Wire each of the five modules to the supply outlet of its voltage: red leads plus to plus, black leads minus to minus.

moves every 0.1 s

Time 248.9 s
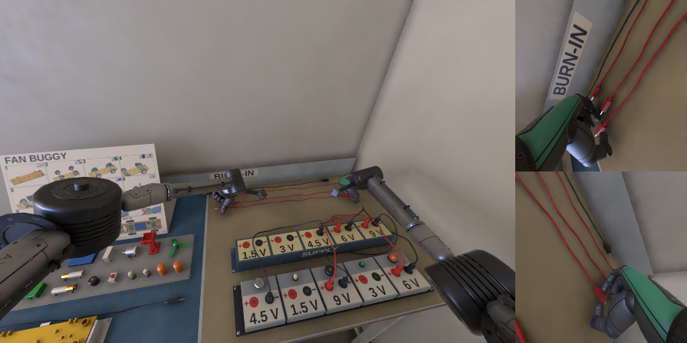C536 R593640391541591503477508597012t518528607i518566608m506543575r490540566l479539559e585584282 L465640373462591484511487402012t518472607i517434607m506456574r490460566l478461559e434561297 E500531

R496502503492500499500 Li500500501
R497502501
R499502499
hold
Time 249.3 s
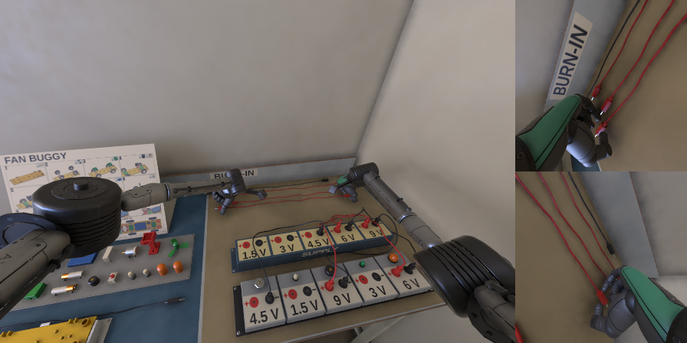C536 R592640391542591498477513596012t518528607i517566608m506543575r490540566l479539559e581581286 L466640373462591484511487401012t518472607i517434608m506456574r490460566l478461559e434561297 E500531

hold
R500501500
hold
R500501500
hold
Ri500501500
hold
Rt500503500i500498500 Lt500497500i500503500
Rt500505500i500496501 Lt500495500i501505500
hold
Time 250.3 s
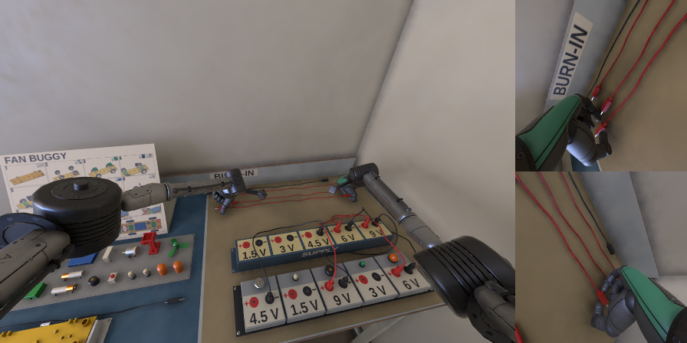C536 R592640391542591498477513596009t518530607i517565608m506543575r490540566l479539559e581581286 L466640373462591484511487401008t518470607i518436608m506456574r490460566l478461559e434561297 E500531

Ri501495500 Li501505500
Rt500502500i501494500 Li501505500
Ri501494500 Lt500504500i500505500
Rt500502500i501495500 Li500505500
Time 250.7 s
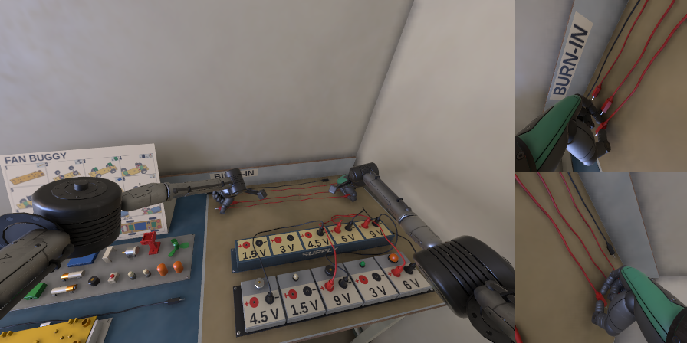C536 R592640391542591498477513597003t518533607i518560608m506543575r490540566l479539559e581581286 L466640373462591484511487401004t518468607i518441608m506456574r490460566l478461559e434561297 E500531

Rt500502500i501494500 Li500505500
Rt500500498i500498498m500500499r500500499 Li501505500
Rt501503497i501496497m500500497r500500497l500500498 L500500500i501505500
Rt501503498i500498498 Lt500498499i500502499
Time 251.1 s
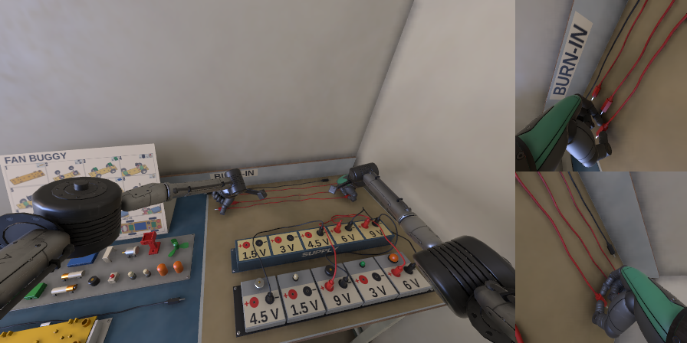C536 R592640391542591498477513596002t517533606i519557607m506543573r490540565l479539559e581581286 L466640373462591484511487402005t518471607i519446608m506456574r490460566l478461559e434561297 E500531

R500500500t501504498i501496499m500500497r500500497l500500497 Lt500494498i500503497m500500499r500499498l501500499
Rt500505498m500500497r500500497 Lt501492497i501505496m500500497r500500497l501500497
Rt501505498i501495498m500500497r500500497l501501498 Lt501494498r500500497
Rt501506497i501494497m500500497r500500497l501501498 Lt501495497i502508496m500500497r500500497l501500497
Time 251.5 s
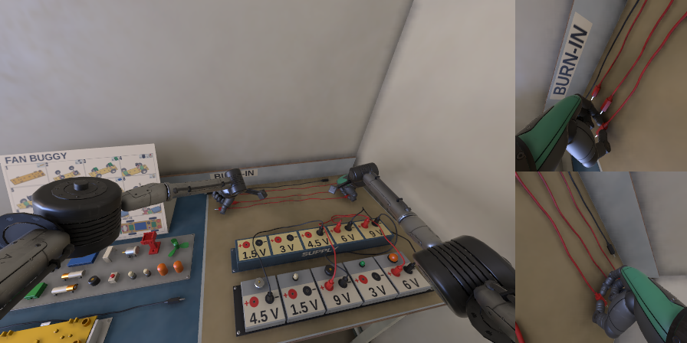C536 R592640391542591498477513596001t517534606i519557608m506543569r490540561l479540555e581581286 L466640372462591483511487402002t518468607i519445608m506456571r490460563l479461557e434561297 E500531

Rt501507497i501493497m500500497l500501498 Lt500494496m500500497r500500497
Rm500500497r500501497l500500498 Li501509495m500500497r500500497l500500498
Rt501508496i501492496m500500497l500501498 Li500508495m500500497r500500497l500500498
R500501500500500498500 L499501500500501502500m500500497l500499498
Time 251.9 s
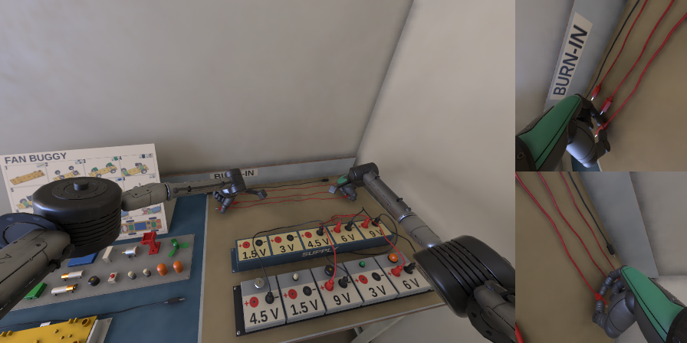C536 R592640391542591498477513596001t518534606i519557608m506543565r490541558l479541553e581581286 L466640373462591483511487402002t518467607i519445608m506456568r490460560l479461554e434561297 E500531

R500501500502499493500m500501498r500501498l500501499 L500501501500501508500m500500497r500499498l500499498e512498502
R499502500504498486500 L500501501500502514500
R499502500506498483500 L501501501501502518500m500499498r500499498l500499498
R499502500507498482500t501508496m500501499r499501499l500500499 L501500501502502519500
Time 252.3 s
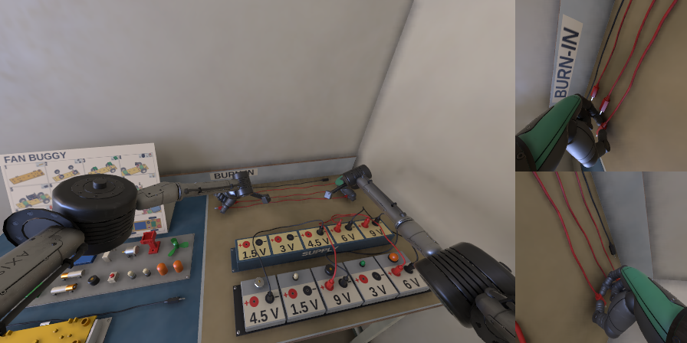C536 R593640391555583503477511597001t518534606i520557608m506544563r490542556l478542552e582584284 L465640372447584484511488401002t517467607i519445608m506456564r490459557l479460552e441560298 E500531

R499503499508498483500 L501501501503502520500
R498503499509498483500 L501501501504501520500m500499499r499498499l500499500
R498503500510499483500 L502501501505501520500
R498503500510499484500 L503500501506501518500e533520488
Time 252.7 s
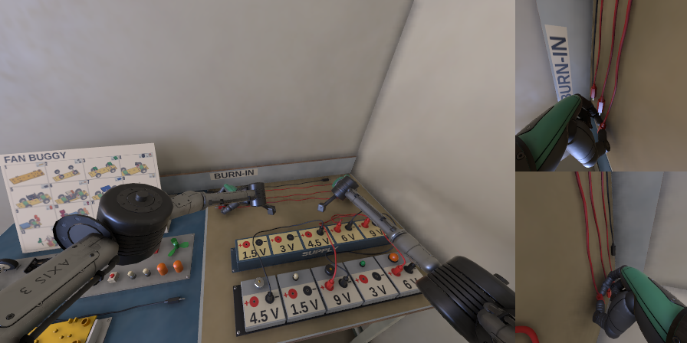C536 R593639391571569513477505597002t517534606i520557608m506545563r490542556l478542551e582588280 L465640373429569488511495401002t517467607i519444608m506455563r490458556l478458551e455565296 E500531

R498503500507499489500 L502500500504501512500
hold
R500502500501500499500
L500501501t500496497i501508496
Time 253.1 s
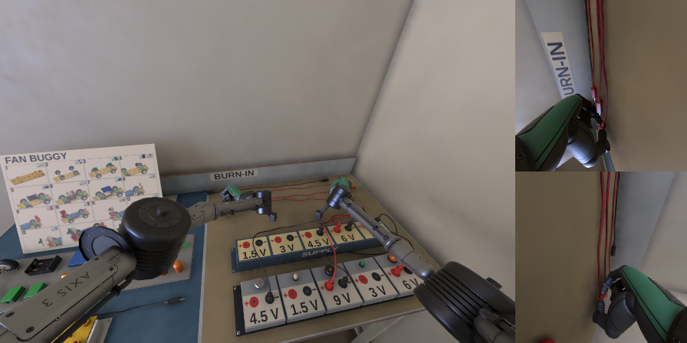C536 R593640392579559519477500597002t517534606i520557608m506545563r490542556l478542551e581590279 L465640373420559491511500401002t517467607i518444608m506454563r490457556l478458551e460569294 E500531

Lt500497497i501507496
Lt501496497i502508496
Li502509495
Rt502509496r500501500 Lt501495496i502510494
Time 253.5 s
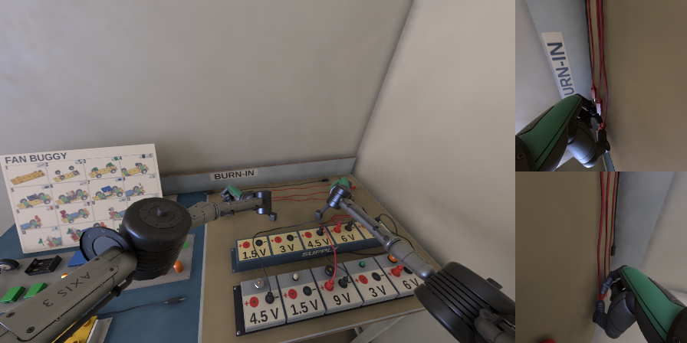C536 R593640392579559519477500597002t517534606i520557608m506545563r490542556l478542551e581590279 L465640373420559491511500401002t517467607i519444609m506454563r490457556l478458551e460569294 E500531

R500501500t503515492i502486492m500499501r500500501l501500501 L501500500t501488493i503516490m500501501r500500501
R499499500t504520488i503482488 L501498500t502481487i505522483
R499495500m500500501 L501495501t502480487e496501501
R499492500t504521487i505481487 L501491501t502481488i505522485m500500499r500499499e494500502
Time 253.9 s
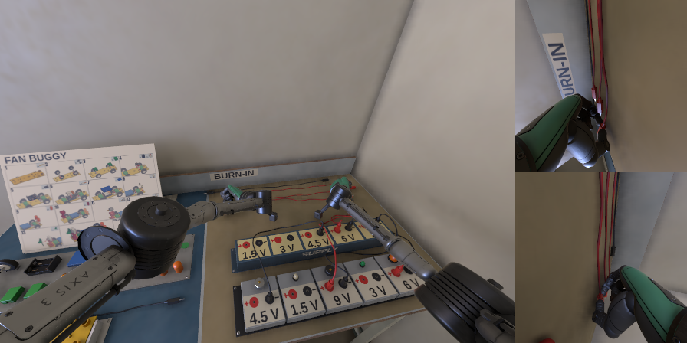C536 R592639391579559519477500597001t518534606i518557608m506544564r490542557l479542552e582590278 L466639373420559492511500401002t518467607i519445609m506455564r490457557l478458551e459569294 E500531

R498487500t502518490i503484490m500501499r500501499l500500499 L502487500t501485491i504518488m500499498r500499498l500500499e493498502
R497483500t501513493i503488493m500501498r500501498 L503484499t501489493i503514491e492497503
R497486500t500511494i502489494 L502487500t501490493i503514491e494499502
R499493500 L501494500e498501501
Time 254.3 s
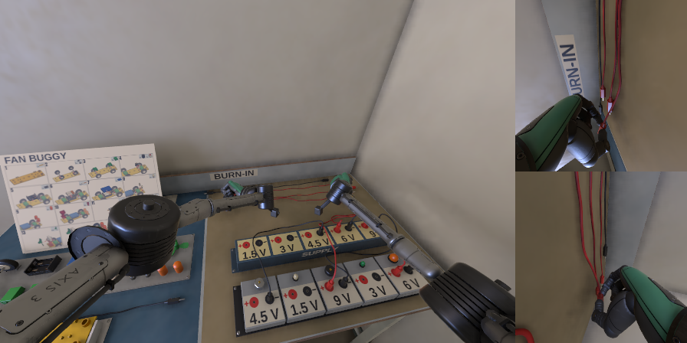C536 R591634391579559519477500597002t519534607i518557608m506546562r490543555l478542551e583589278 L467633373420559492511500401002t518467607i519445609m506454562r490457555l478458550e456568295 E500531

R500498500 L500498500e499502500
hold
hold
hold
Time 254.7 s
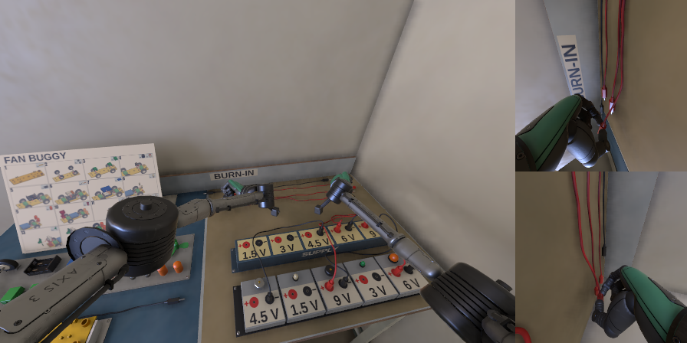C536 R591633391579559519477500597002t519534607i518557609m506546562r490543555l478542551e584589278 L466633373420559491511500401002t518467607i518445609m506454562r490457555l478458550e456569294 E500531

R498496499 L502496500
R497492499 L504492500
R495488498 L505488499e498499501
R494485498499500502500 L506485499500499498500e495498501
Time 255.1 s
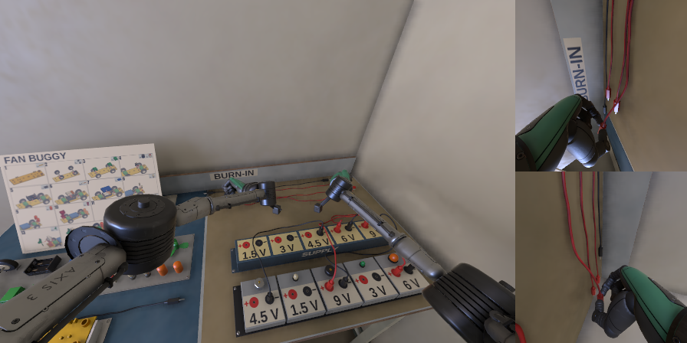C536 R590630391578559519477500597002t519534607i518557609m506546562r490543555l478542551e584589278 L468630373420559491511500401002t518467607i518445609m506454562r490457555l478458550e455568295 E500531

R492478497498500505500 L508479497500499495500
R492472495498499508500 L511473495501500491500
R492465492497499511500 L514467490501500487500
R493462489495499513500 L516462485501500485500t500487492i503516489m500500501r500500501e469479506
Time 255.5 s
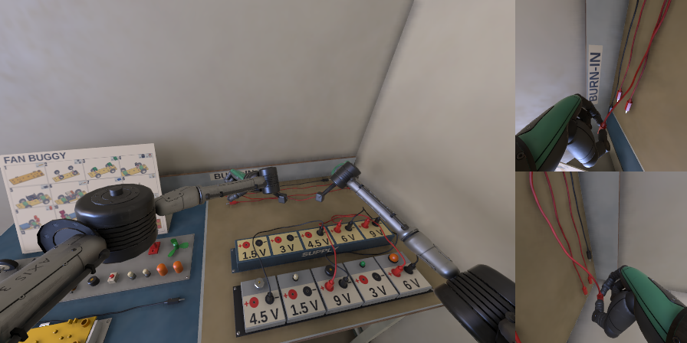C536 R586618388570569517475501597002t519534607i518557609m506546562r490543555l478542551e588588277 L473618370429570492511500401002t518467607i519445609m506454562r490457555l478458550e447564296 E500531

R494457487495499515500t501514493i503487492m500499501 L517459480501500483500t500485491i504518488e468478505
R496457485494499516500t501516491i503485490 L517458476501500482500t501483489i504520486e469482502
R497456484494498516500t501518489i504483488 L518458473501499482500t501481487i504521483e472487499
R496456483494498516500t501520488i504481487 L518456473501499482500t502479485i505523481e477489498
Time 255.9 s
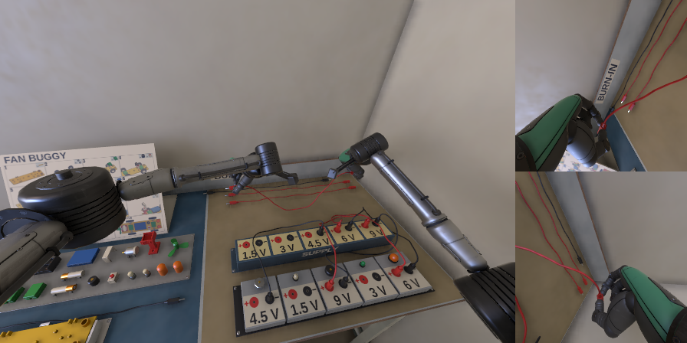C536 R584602382553584513472503596001t519535607i519557609m506545563r490543555l478542551e594584277 L481601361449586495511501401002t517467607i519445609m506454563r490457556l478458550e435556297 E500531

R497456483495499516500t502522486i505479485 L518457473501500482500t502478485e481491498
R497457484495499516500t502523485i505478484 L518458474500500482500e484492498
R498461486494499515500 L517462476500500483500i505524480
R498465487494499514500 L515466479500499483500
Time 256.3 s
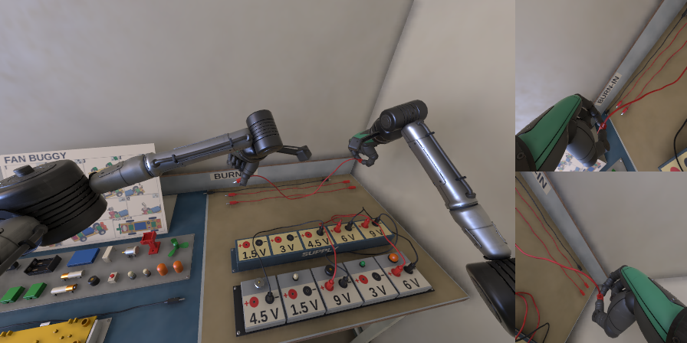C536 R583587376537593508470504595001t519535607i518557609m506545563r490543555l478542551e596579278 L488587352468595497510501401002t517467608i519445610m506454563r490457556l478458550e428553297 E500531

R498470489495499514500 L513471482501499484500
R498476491496499513500t501519488i504482487m500501499 L510476485501500485500
R499481493496499512500t500515491i503485490r500501499l500501499 L508482488501500486500
R499487495496499510500t500511494i502489493 L506487492500500488500t502482488i505521484m500500499r500500499
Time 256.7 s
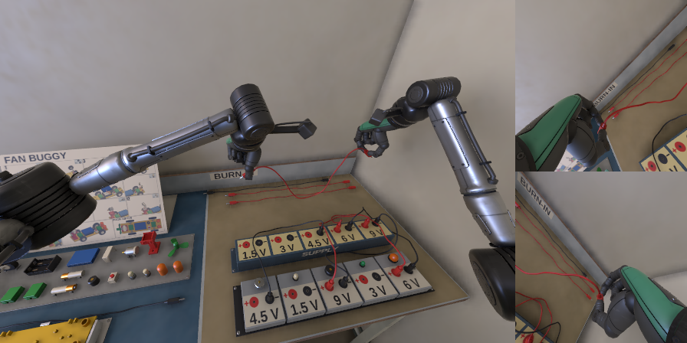C536 R581576371517599501467504594001t518535607i519557609m506546562r490544555l478542550e596575281 L494576345491600500511500401002t517467608i519445610m506454563r490457556l478458550e424554295 E500531

R500492498497500507500 L503493496500500493500t501486491i503517488r500499498
R500498499499500503500r500500501l500500501 Lt500490494i503514491
R500500500 Lr499500500
Lr500501501
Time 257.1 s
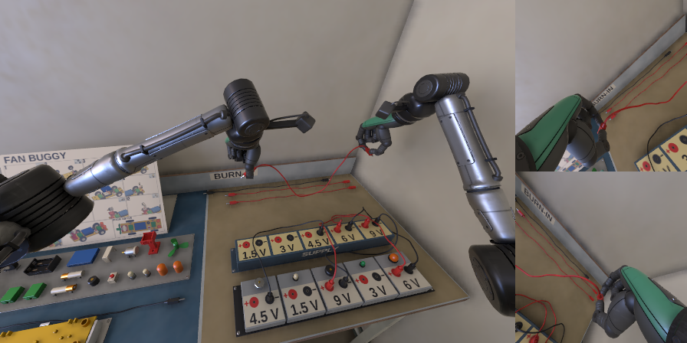C536 R581575371513599500467504594002t518534607i518557609m506546562r490544556l477543551e596575281 L495575345495600500511500401002t517467608i518445610m506455562r490456555l478458550e422555294 E500531

hold
hold
B494502506
B481507520
B466513537
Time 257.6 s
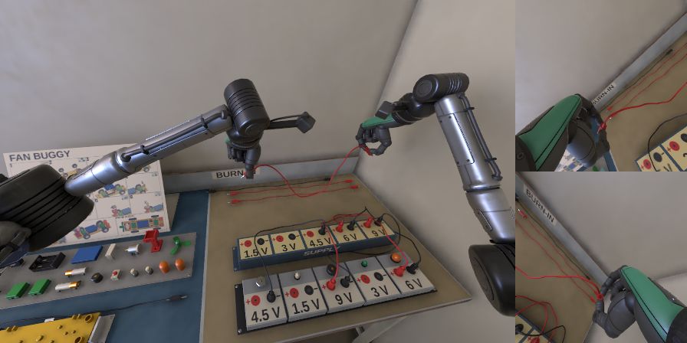C537 R581576371513599499467505594002t518534607i518557609m506546562r490544556l477543551e595574279 L494576344495600499511499401002t517467608i518445610m506455562r490457556l478458550e421554293 E500531

B455517549
L495496492 B452517551
B457515544
B472510530
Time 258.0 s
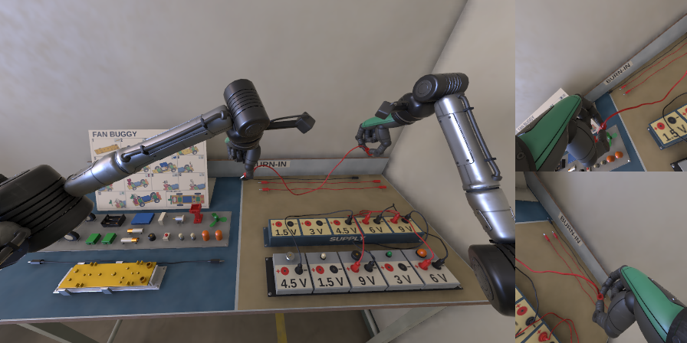C536 R581574371514599501467504594002t518534607i518557609m506546562r490544556l477543551e598575283 L495575345496600500511501401002t517467608i518445610m506455562r490457556l478458550e424555296 E500531

hold
hold
hold
R500501502
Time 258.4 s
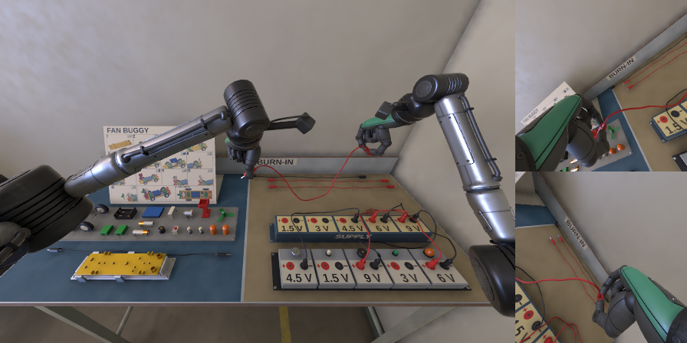C536 R581576371513599500467504594002t518534607i518557609m506546562r490544556l477543551e596575281 L495575345495600500510500401002t517467608i518445610m506455562r490457556l478458550e422555294 E500531

hold
hold
hold
hold
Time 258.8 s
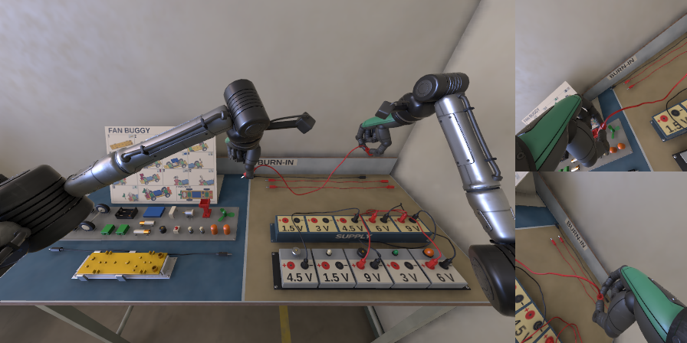C536 R581575371513599500467504594002t518534607i518557609m506546562r490544556l477543551e596575282 L495575345495600500510500401002t517467608i518445610m506455562r490457556l478458550e423555295 E500531

hold
hold
hold
hold
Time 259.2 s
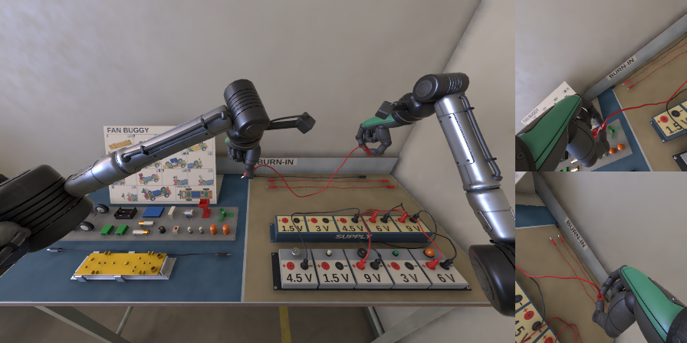C536 R581575371513599500467504594002t518534607i518557609m506546562r490544556l477543551e596575281 L495575345495600500511500401002t517467608i518445610m506455562r490457556l478458550e422555294 E500531

R501500496499500504500 L503500494500500495500
R503502492497499508500 L507502489501500490500
R504503486496499511500 L510504482501500487500
R504502481496499512500 L513503477501500487500
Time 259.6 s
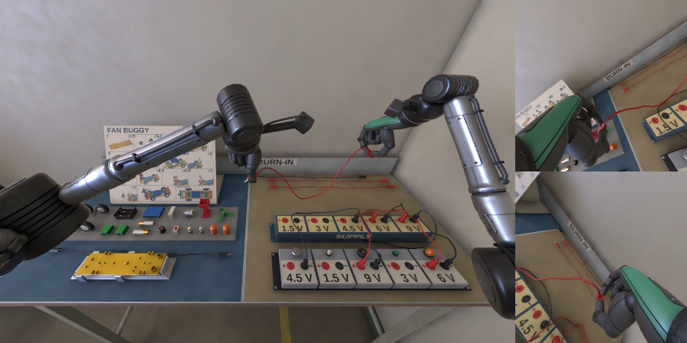C536 R581576368504600497465504594002t518534607i518557609m506546562r490544556l477543551e597576280 L497576341506600501511500401002t517467608i518445610m506455562r490457556l478458550e420558293 E500531

R505502477496499512500 L518503471501500486500
R506503474496498513500 L521503466501500485500
R505503470495498513500 L525504461501500485500
R504503467495498514500t501512493i503487491m500499501l501499500e511512479 L527505458501500485500e502517495
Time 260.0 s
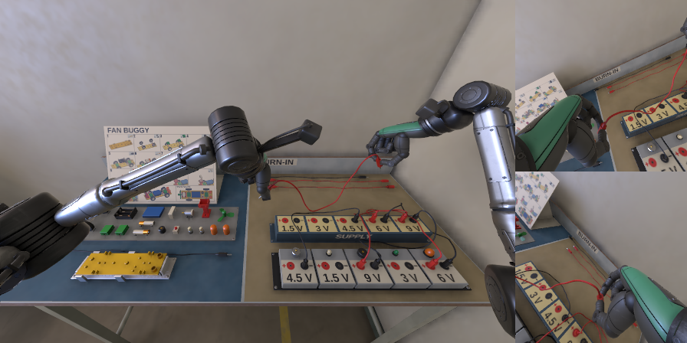C536 R583577357486599491463503593002t518534607i518557609m506546562r490544556l477543551e600581274 L507577328526596503511500401002t517467608i518445610m506455562r490457556l478458550e419566290 E500531

R502505467495499514500t501514492i503485490e517509474 L529506457501501484500
R499508469494499515500t502517490i504483488e519507471 L529510459501501482500
R493514478494498516500t502519489i504482487e509510478 L527517469501500481500
R487520489494498517500t502521487i504480484 L522525480501500481500
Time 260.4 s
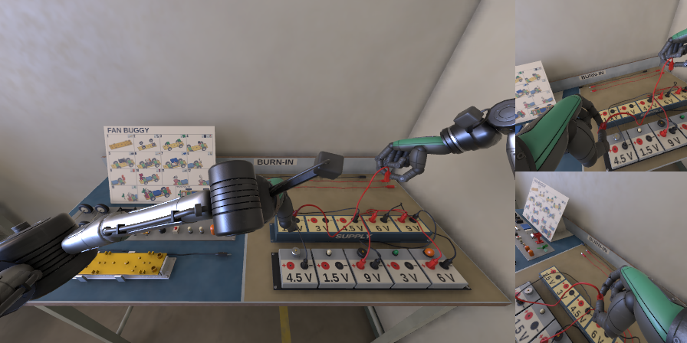C536 R582581345467593483460502592001t518534607i519556609m506545563r490544556l478542551e605584264 L519581313549587505510500401002t517467608i518445610m506455562r490457556l478458550e420574287 E500531

R481531501494498516500t502520488i504480485 L513537495501500482500t501489493i504515490m500500501
R478540510494498515500t501516491i503484488m500501499r500500499l500501499 L506546506501501483500
R481546513495499512500t501511494i502488492 L502551511501501485500t501486492i504517488e475524466
R485548512497499510500 L500552511501500488500t501484490i504519486e480519469
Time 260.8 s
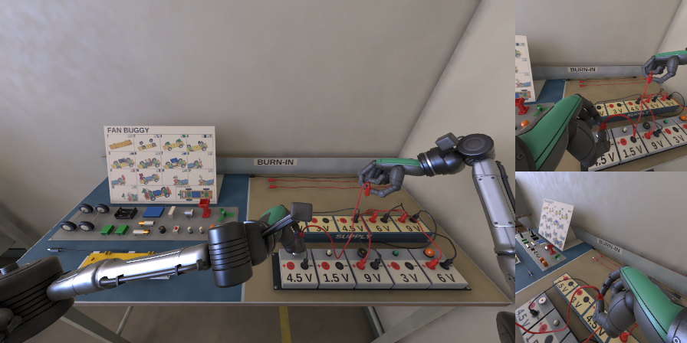C536 R574595347449582475458501591001t518534607i519556609m506546562r490544555l478542550e600591263 L524598313568573506509499400002t517467608i518445610m506455563r490457556l478458550e412586275 E500531

R490545509498499508500t501513493i502486491l500500501 L499549508501500491500t502482488i505521484e486515474
R494540506499500506500t502516491i504484489m500500501r500500501 L499543505501500494500t502480486i505522482e491513478
R497534503t502518490i503483487 L498536503501500497500t502478485i505524480e496510485
R498528501500500500500t503520488i504481485 L499528502
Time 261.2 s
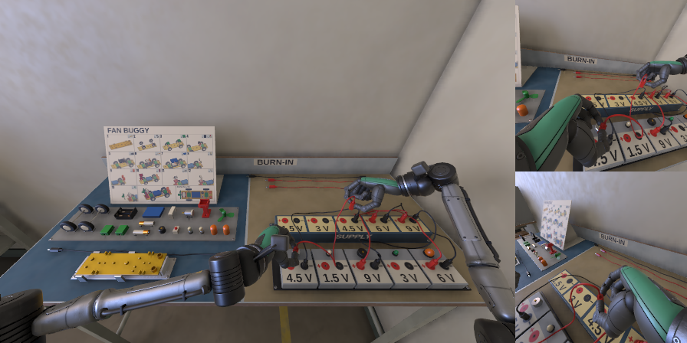C536 R570612350442577473457500590002t517534607i519556609m506546563r490544556l478542551e595596262 L524615316574567507509500400002t517467607i519445610m506454563r490457556l478458550e408592266 E500531

R499520501t503519489i504481486 L499521501t502482488i505521484
R500515501t502515492i503485490m500500499r499500499l501500499 L500515501t501486491i503517487m500500498r500499499
R500510500t501511494i502489492 L500510501t501490494i503514491m500500499
R500505499 L500505500
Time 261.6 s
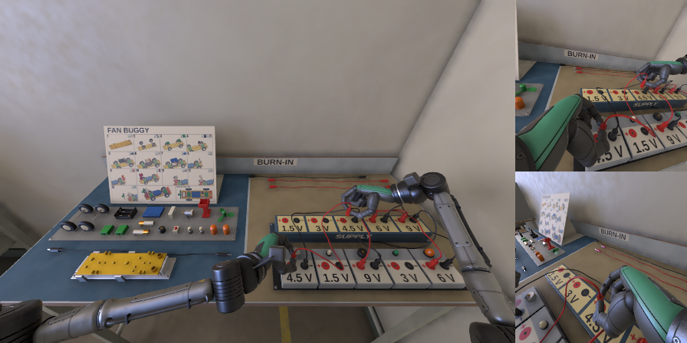C536 R570619350443577472456500590002t517534607i519556609m506546562r490543555l478542550e594597262 L524622316574566507509500400002t517467608i519445610m506454561r490456555l478458550e409594264 E500531

R500502500 L499502500
hold
R500500500
hold
Li503514490m500500501r500501501
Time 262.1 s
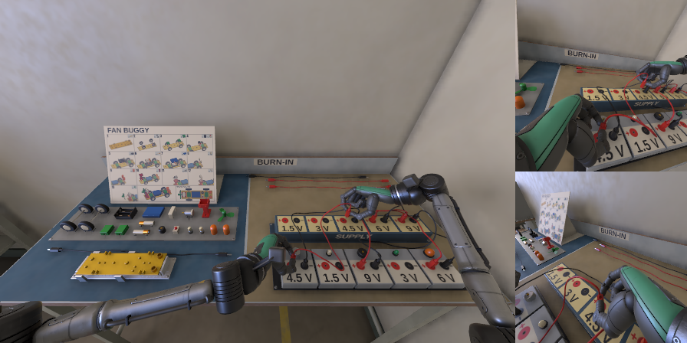C536 R570619350443577472457500590002t517534607i519556608m506546562r489543555l478542550e594597261 L524623316574567507509500400002t517467608i518445610m506454562r490456555l478458550e409594263 E500531

hold
L500500500
R498502501500500501500 L500503501501500499500
R496505502501500502500 L500506501502500499500
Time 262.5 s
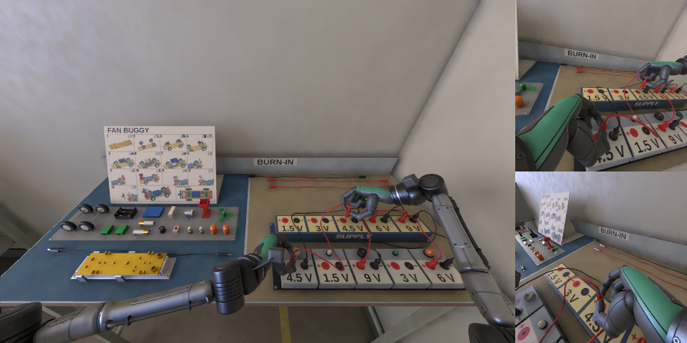C536 R569620350442577473457499590002t517534607i519556608m506546562r489543555l478542550e593597262 L524624316575566508509501400002t517467608i519445609m506454562r490457556l478458550e409594263 E500531

R497506501 L500507500
R499505500 L500506500
R500504500 L500504500
R500504500 L500503500
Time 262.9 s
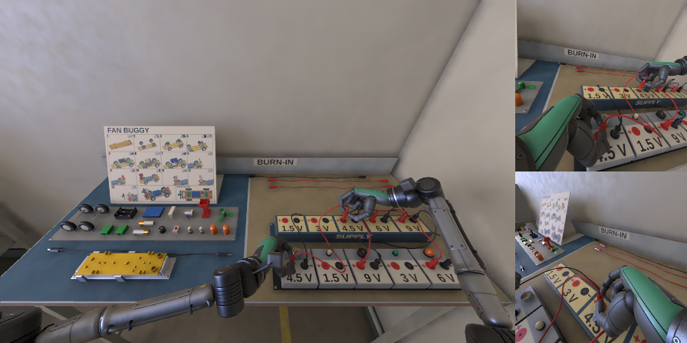C536 R569622351441576473457498590002t517534607i519556608m506546562r489543555l478542550e593598262 L524626317575566508509502400002t517467608i519445609m506454562r490457556l478458550e409595262 E500531

R500504500 L500503500
R500504499 L500503500
L499502500500500502500
L499501500500500504500t500488492i503516489
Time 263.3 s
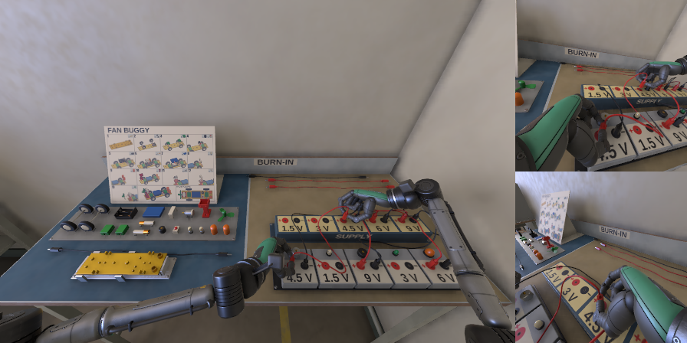C536 R569623351441576473457498590002t517534607i519556608m506546561r489543555l478542550e593598262 L524627317574567508509502400002t518467607i519445609m506454562r490457556l478458550e409595262 E500531

R500501500t502514493i502486492m500499501r500500501l500499501 L500500500500500506500t500488493i503515490
Rt502516491i502485490 L500500500500500507500t500490494i503514491e504496510
Rt502518489i503483488 L500500500499500506500
Rt503520487i504481486 L499501500499500505500
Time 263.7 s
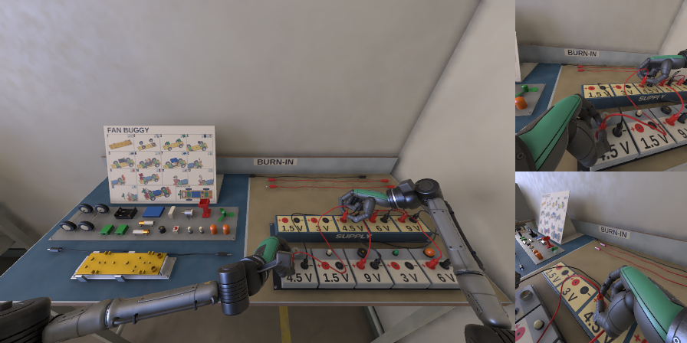C536 R569623351441576473457498590001t517534607i519557609m506545562r490543556l478541551e592598261 L523627317568573508509502400002t517467608i518445609m506454562r490457556l478458550e410594265 E500531

Rt503522486i504479485 L499501500500500504500
Rt503523485i504478484 Lt500489493i503515490
hold
Ri505478483 L500500500t501486492i504517488
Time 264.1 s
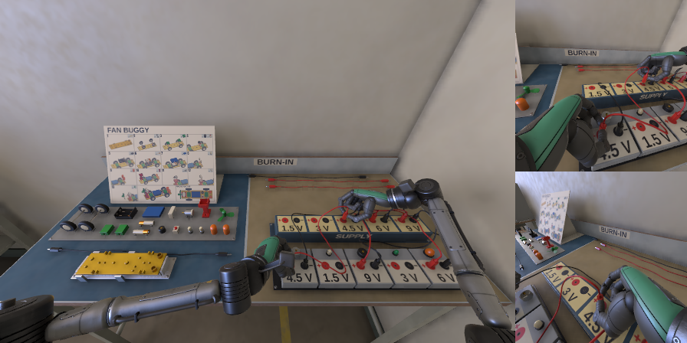C536 R569623351441576473457498590001t517535607i519556609m506545562r490543556l478541551e592598262 L523627316566575508509502400002t518467607i519445609m506454562r490457556l478458550e411594266 E500531

Lt500490494i503514491
hold
Lt500489493i503515490
Lt500490494i503514491
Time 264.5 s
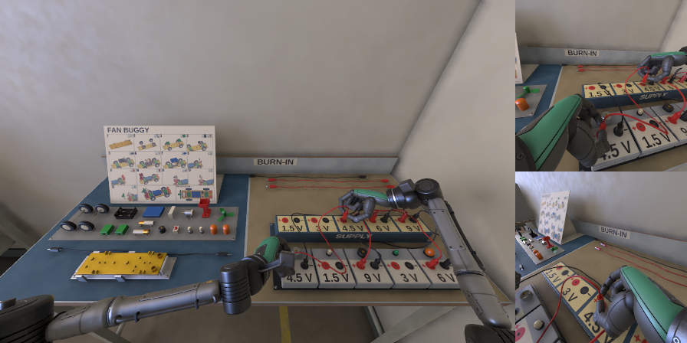C536 R569623351441576473457498590001t517534607i518556609m506545562r490543556l478541551e592598261 L523627316566575508509502400002t518467607i519445609m506454562r490457556l478458550e411594266 E500531

L500501500500500499500
R500501500500500501500
R501503500 L500503500t500489493i503515490
R501505500 L500505500501500500500t500486492i503517488
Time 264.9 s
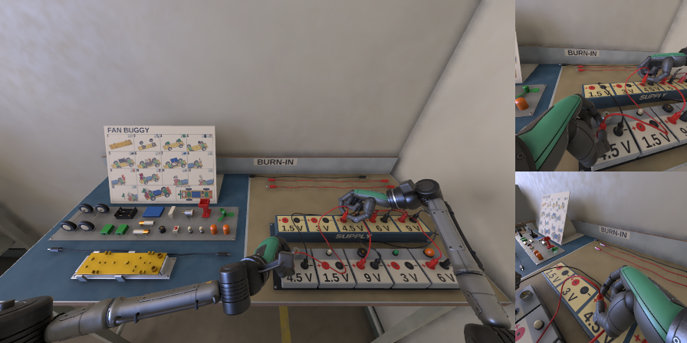C536 R569623351441576473456498590001t517534607i518556609m506545562r490543556l478541551e592598262 L523628317567574508509503400002t517467607i519445609m506454562r490457556l478458550e411594266 E500531

R500507499 L500507499t501484490i504519486
R500508499 L500507499t501482488i505520484
R500509499501501501500 L500508499t501480487i505522482
R501510499 L500509499501499500500t502478485i506524480
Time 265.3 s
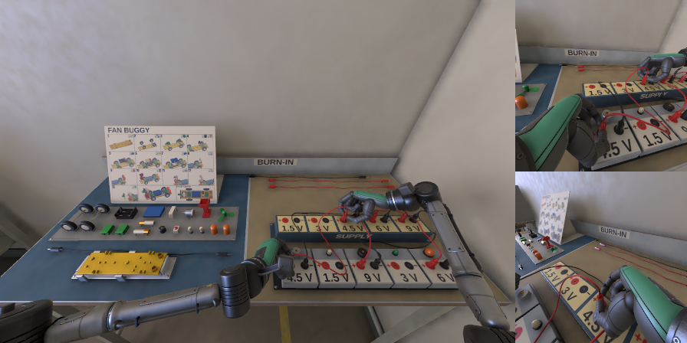C536 R569625351440576475457496590001t517534607i518556609m506545562r490543556l478541551e592598262 L523629317567574509509504401002t518467607i519445609m506454562r490457556l478458550e411595265 E500531

R501511499 L500510499i506523481
R500511499 L500509500
R500510498500500500500 L500510500t501478485
R500510498 L500511499500500501500
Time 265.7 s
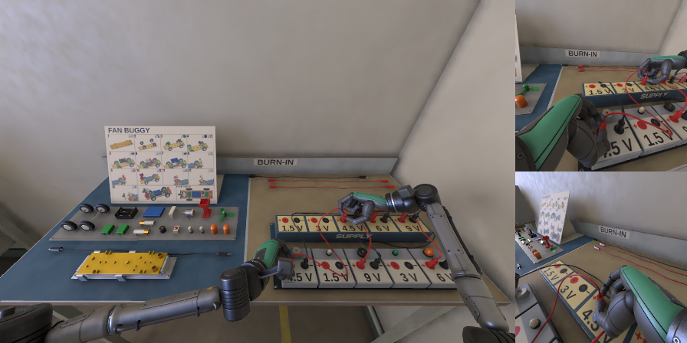C536 R569626351440576476457495590001t518534607i518557609m506545562r490543556l478541551e592599262 L524630317568573511510506401002t518467607i519445609m506454562r490457556l478458550e412596264 E500531

hold
Lt502477484i505523482
hold
hold
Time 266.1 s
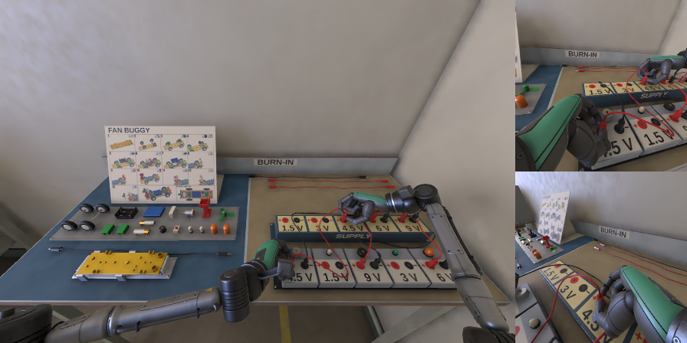C536 R569626351440576476457495590001t518534607i519557608m506545562r490543556l478541551e592599262 L523630317567573511510506401002t519467607i519445609m506454562r490457556l478458550e412596264 E500531

L501510500
hold
hold
hold
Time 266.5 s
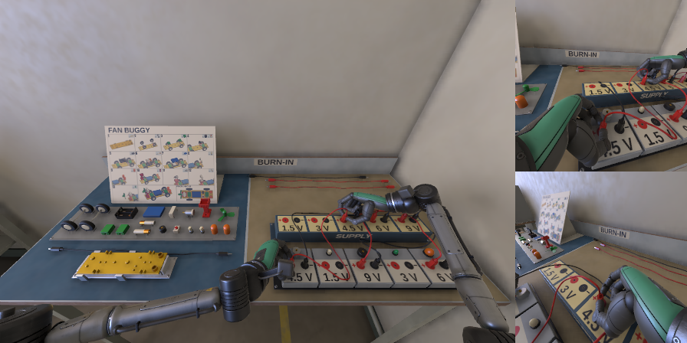C536 R569626351440576476457495590001t518534607i519557608m506545562r490543556l478541551e592599262 L523630317567573511510506401002t519467607i519445609m506454562r490457556l478458550e412596264 E500531

hold
hold
hold
hold
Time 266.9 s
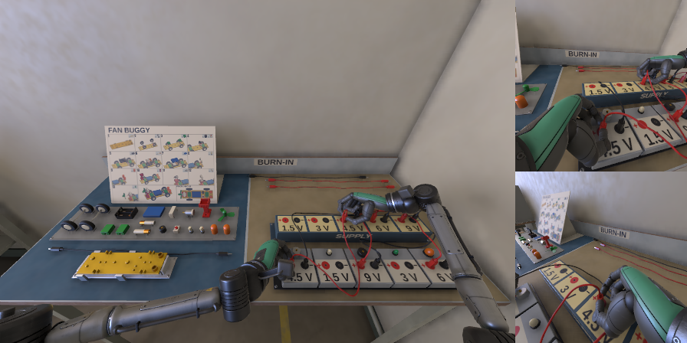C536 R569626351440576476457495590001t518534607i519557608m506545562r490543556l478541551e592599262 L523630317567573511510506401002t519467607i519445609m506454562r490457556l478458550e412596264 E500531

hold
R500509499 L501509500
R500504499 L501504500
R500500498 L501500500
R500498498499500501500 L501499500
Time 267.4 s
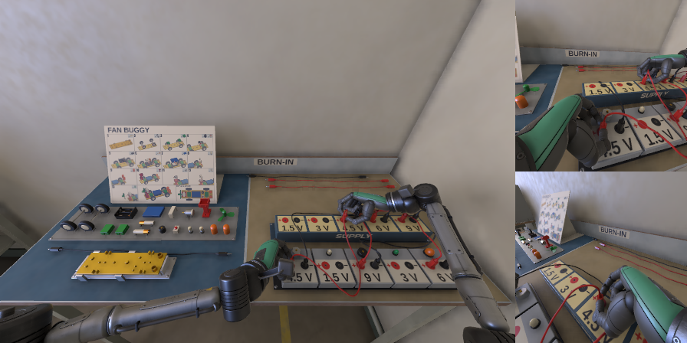C536 R569626351440576475457496590001t518534607i518557609m506545562r490543556l478541551e592599261 L523630317567574511510506401002t519467607i519445609m506454562r490457556l478458550e411596264 E500531

L501498500
L501499500500500500500
Rt503524484
hold
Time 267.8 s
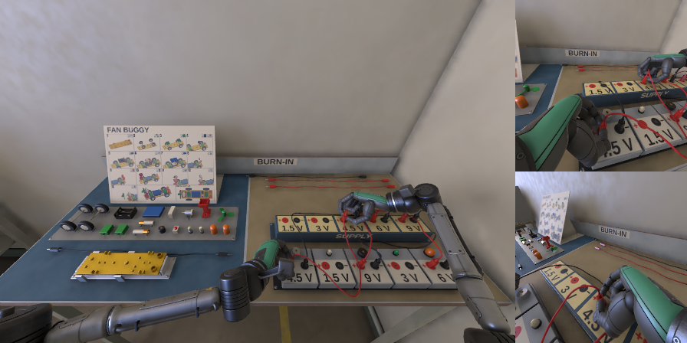C536 R569625350440576475457496590001t517535607i518557609m506545562r490543556l478541551e592599260 L523630316566574510510505401002t519467607i519445609m506454562r490457556l478458550e411595263 E500531

R501499499
hold
Lt501482489i504518487
Rt503517489i504484488m500499503r500499502l501500501 Lt500493497i501507496
R500500499t501505497i501498495m500499506r500499503l501499503 L501500500t500501500i500499500
